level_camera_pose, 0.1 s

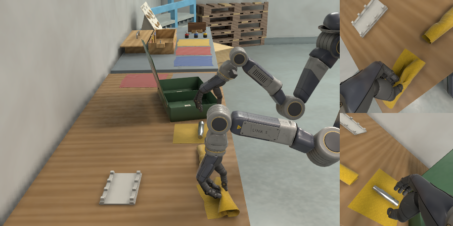R 137 590 1460, 1 100 0, -100 1 6, 50, tips 15 14 124, 21 79 126, 4 79 125, -12 80 122, -28 81 109. L 132 660 981, 52 85 -8, 84 -53 -13, 0, tips 20 -41 123, 20 -55 126, 4 -49 124, -12 -51 121, -28 -49 109. Base. Camera 1542, -1 38 92, 100 4 0
R534648615501600500400501506050t500500500i500500500m500500500r500500500l500500500 L533665495552585492584447487000t500500500i500500500m500500500r500500500l500500500 B500500500

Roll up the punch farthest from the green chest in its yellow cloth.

Rl501500500 L533665495552585492584447486000t496490496i499512495m500501500
